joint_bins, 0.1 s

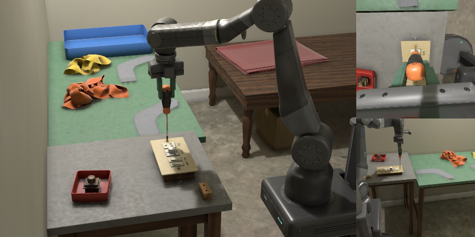R joints 31 27 73 0 80 54, 452 -317 217, 0 0 -100, -100 -7 0, 31. Torso joints 385. Base. Camera 758 1290 960, -19 -87 -45, -98 22 -1

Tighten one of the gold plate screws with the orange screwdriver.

128 128 128 128 128 84 50 128 128 128 128
